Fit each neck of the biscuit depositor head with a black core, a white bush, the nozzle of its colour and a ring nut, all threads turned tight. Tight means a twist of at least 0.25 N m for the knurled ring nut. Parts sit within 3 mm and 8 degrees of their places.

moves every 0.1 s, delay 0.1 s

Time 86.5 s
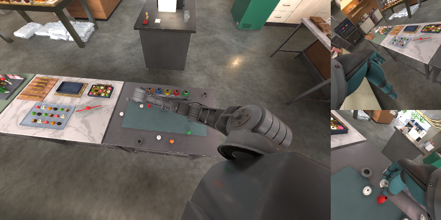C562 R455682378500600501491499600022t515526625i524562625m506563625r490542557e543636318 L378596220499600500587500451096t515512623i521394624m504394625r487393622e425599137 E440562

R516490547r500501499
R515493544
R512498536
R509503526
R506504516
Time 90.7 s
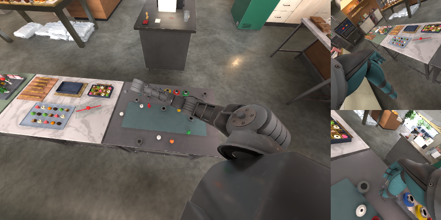C562 R445679387500600501478499597041t515519625i524575625m506575625r490541565e535630323 L378596220499600500587500451096t515512623i521394624m504394625r487393622e425599137 E440562

R463514465500492500500
R464515465500492500500
R465516466499492501500
R465517467499492501500
R465518467500492500500
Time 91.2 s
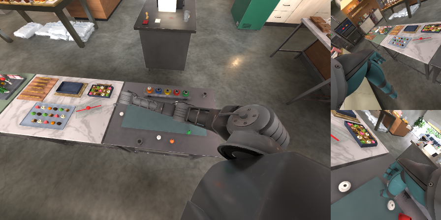C562 R426687368500600501463499593041t515519625i524575625m506575625r490541565e522630315 L378596220499600500587500451096t515512623i521394624m504394625r487393622e425599137 E440562

R466518468501493500500
R472517473500494500500
R480516481500495500500
R489515489
R495514494500499501500
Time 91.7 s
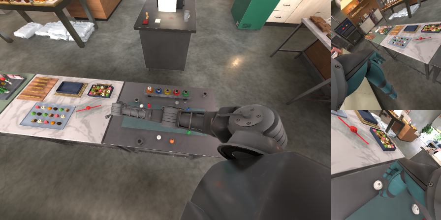C562 R410696354500600501452499588041t515519625i524575625m506575625r490541565e507625306 L378596220499600500587500451096t515512623i521394624m504394625r487393622e425599137 E440562

R499511498
R500507500
hold
R500501500
hold
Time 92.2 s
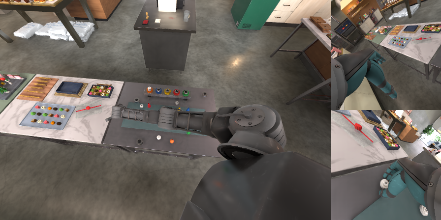C562 R409701352499600501452499587041t515519625i524575625m506575625r490541565e504623304 L378596220499600500587500451096t515512623i521394624m504394625r487393622e425599137 E440562

hold
Rt500506500i500495500m500495500
hold
Ri500495500m500495500
Rt500505500i500495500m500495500
Rt500505500i500495500m500495500
Rt500505500i500495500m500495500
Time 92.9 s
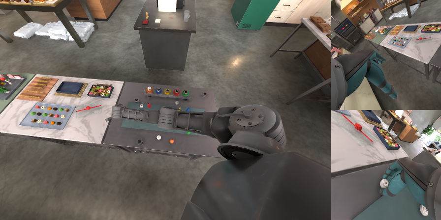C562 R409701352499600501452499587030t515524625i524569625m506569625r490541565e504623304 L378596220499600500587500451096t515512623i521394624m504394625r487393622e425599137 E440562

Rt500501500i500495500m500499500
Ri500495500
Rt500506499i500498500m500497499
Rt501512497i499497499m500495498r500500498
R500500500t501510498i499499499m500496499r500500497
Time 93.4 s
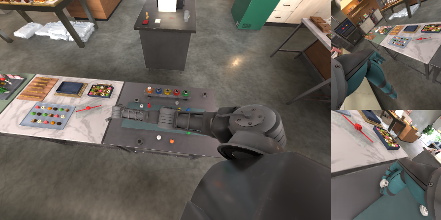C562 R409701352499600501452499587025t515525625i524564626m506566626r490541565e504623304 L378596220499600500587500451096t515512623i521394624m504394625r487393622e425599137 E440562

R501495501t501508498
R503489502t501508498i500496499r500500497
R512483508t501509498m500495498r500500497
R521479515e531515517
R533479523t501510498r500500497e539515522
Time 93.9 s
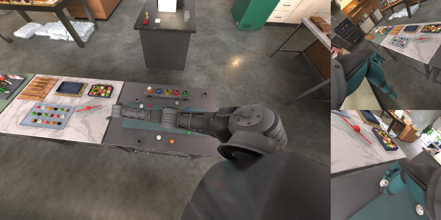C562 R411697353499600501452499587023t515527625i524565626m507566626r490541561e509627306 L378596220499600500587500451096t515512623i521394624m504394625r487393622e425599137 E440562

R539481527t501511497i499495498m499494498e542514521
R542483528t501512497i498494498r500501497e542511520
R542483528500501500500e540507519
R542483529
R542484529r500501499
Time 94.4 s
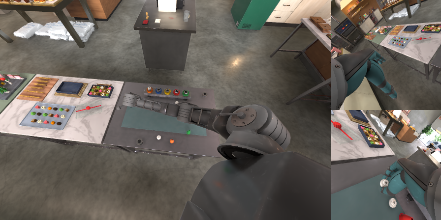C562 R431687367499600502452498588023t515528624i523565625m506566626r490542557e531633317 L378596220500600500587500451096t515512623i521394624m504394625r487393622e426599137 E440562

R543485529
R543487530
R543488530
R544490529499501499500
R544492529
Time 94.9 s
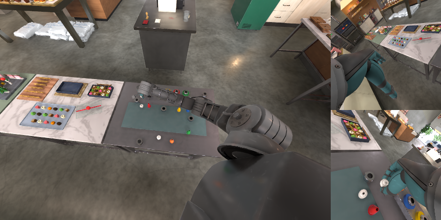C562 R454679383499600502452498588023t515528624i523565625m506566626r490543556e551632326 L378596220499600500587500451096t515512623i521394624m504394625r487393622e425599137 E440562

R544495529
R542500528e532488509
R538505526e528489508
R530507520501501500500e520492504
R521507514e513496501
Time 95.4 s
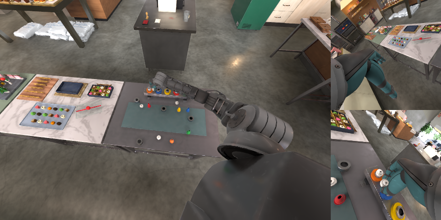C562 R477677398500600501452499588023t515528624i523565625m506566626r490543556e568627331 L378596220499600500587500451096t515512623i521394624m504394625r487393622e425599137 E440562

R512506508
R506504504
R503502502t500512497r500501499
hold
hold
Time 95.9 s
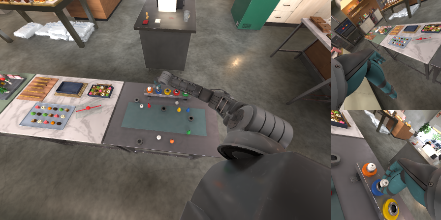C562 R483679402500600502453498588023t515528624i523565625m506566626r490543556e572625331 L378596220499600500587500451096t515512623i521394624m504394625r487393622e425599137 E440562

hold
R499503499
R499505498
R500507498
R500508499
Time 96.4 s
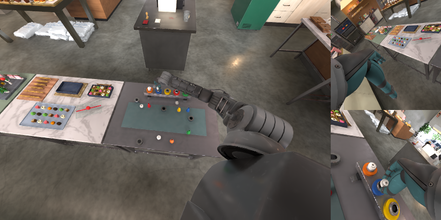C562 R483681402500600502453498588023t514528624i523565625m506566626r490543555e572626331 L378596220499600500587500451096t515512623i521394624m504394625r487393622e425599137 E440562

R500506500
R500504500
hold
hold
hold
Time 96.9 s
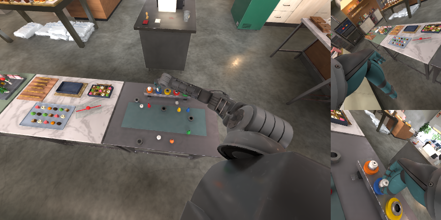C562 R483683402500600502453498588023t514528624i523565625m506566626r490543555e572626330 L378596220499600500587500451096t515512623i521394624m504394625r487393622e425599137 E440562

Rt500506499i500497499m500496499
Rt501500500i500499500m500499500
R500500500t500498500i500502500m500502500
Rt500496500i500504500m500505500
Rt500492500i500510500m500509500r500499503
Rm500508500r500499505
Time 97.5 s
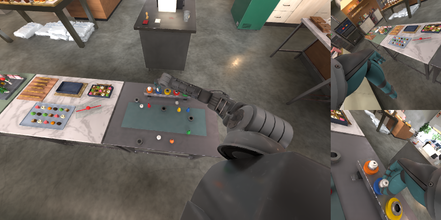C562 R483683402500600502453498588027t514525625i523567625m506568626r490543555e572626330 L378596220499600500587500451096t515512623i521394624m504394625r487393622e425599137 E440562

Ri500505500m500504500r500499505
Ri500501500r500499505
Rt501500500r500499505
Rr500499504
Rr500499503
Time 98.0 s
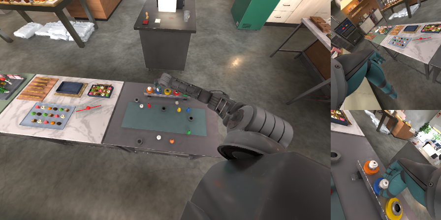C562 R483683402500600502453498588041t514518625i524575625m506575626r490542562e571626330 L378596220499600500587500451096t515512623i521394624m504394625r487393622e425599137 E440562

R500499500r500499502
R500496500
R499490499
R493486495500502500500
R484485487500505500500
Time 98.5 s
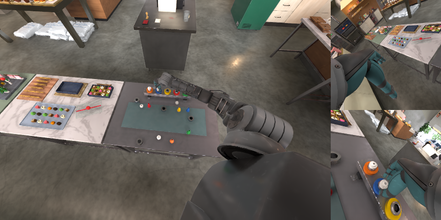C562 R483681402500600502453498588041t515519625i524575625m506575626r490540566e572626331 L378596220499600500587500451096t515512623i521394624m504394625r487393622e425599137 E440562

R473490476499509500500
R464497468499512500500
R460507464500513500500
R460516465500513500500
R463523466500513500500
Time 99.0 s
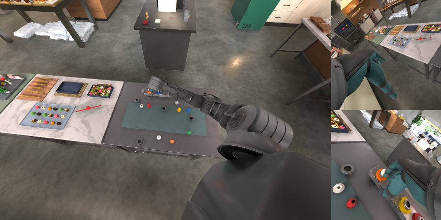C562 R468678389500600501469499595041t515519625i524575625m506575626r490540566e560632326 L378596220499600500587500451096t515512623i521394624m504394625r487393622e425599137 E440562

R464528468500512500500
R468529471501510500500
R474527476501508500500
R483523484500506500500
R491520491500504500500
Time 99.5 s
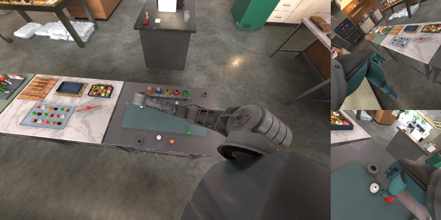C562 R450692373500600502490498599041t515519625i524575625m506575626r490540566e540638314 L378596220499600500587500451096t515512623i521394624m504394625r487393622e425599137 E440562

R496516496
R499511499
R500506500
hold
hold
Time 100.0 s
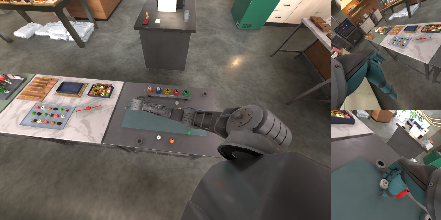C562 R448700370500600502493498600041t515519625i524575625m506575626r490540566e535638312 L378596220499600500587500451096t515512623i521394624m504394625r487393622e425599137 E440562

hold
R500500500t500506500i500495500m501494500
hold
Ri500495500m500494500
Rt500505500i500495500m500494499
Rt500505500i500495500m500494500
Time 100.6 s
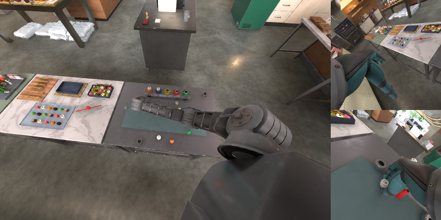C562 R448700370500600502493498600030t515524625i524569626m506569626r490540566e535638312 L378596220499600500587500451096t515512623i521394624m504394625r487393622e425599137 E440562

Rt500505500i500494500m500494500
Rt500501500i500494500m500499500
Rt500504499i500498500m500498499
Rt500510498i499498499m500496498r500500499
Rt501514496i499497498m500495497r500500497
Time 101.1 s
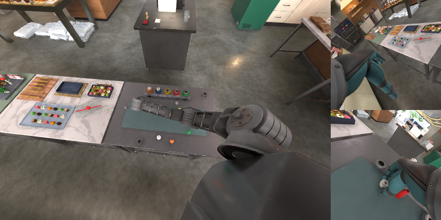C562 R448700370500600501493499600024t515525625i524565626m506565626r490540566e535638312 L378596220499600500587500451096t515512623i521394624m504394625r487393622e425599137 E440562

R500497500t501511497m500496498e502498504
R501492501t501509498r500500497
R505483504m500494498r500500497
R513474507
R523469513t500509498r500500497
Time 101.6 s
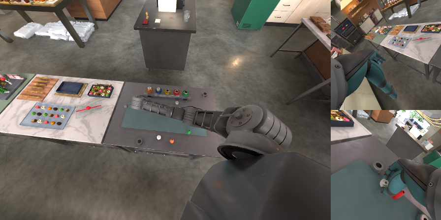C562 R449695371500600502493498600023t516527625i524566625m507565625r490540561e537638313 L378596220499600500587500451096t515512623i521394624m504394625r487393622e425599137 E440562

R531468518
R537472521t500511497i499495499r500501497
R541478523t500512497
R544483524r500501498
R545485524i499494499m499494498r500501498e538491512
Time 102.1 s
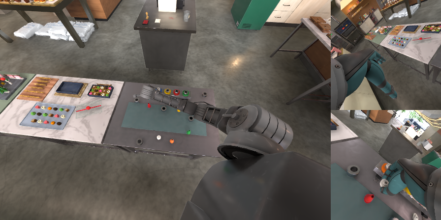C562 R468680381500600502493498600023t515527624i523565625m507565625r490541558e553637319 L378596220499600500587500451096t515512623i521394624m504394625r487393622e425599137 E440562

R545488525
R545492525
R544498524
R542503522
R535507519
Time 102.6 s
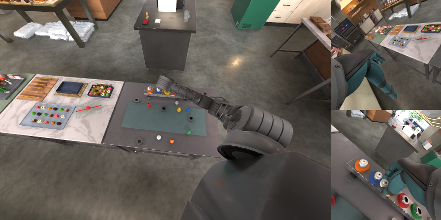C562 R492676394500600502492498600023t515527624i523565626m506565625r490542556e573632324 L378596220500600500587500451096t515512623i521394624m504394625r487393622e425599137 E440562

R526508514
R516507509
R509505504
R504504502
hold
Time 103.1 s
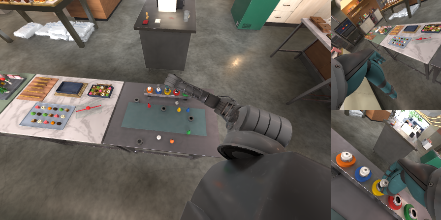C562 R502679400500600501492498600023t515527624i523565626m506565625r490542556e581630323 L378596220499600500587500451096t515512623i521394624m504394625r487393622e425599137 E440562

R500500500
hold
hold
R500503500
R500506500
R500508499
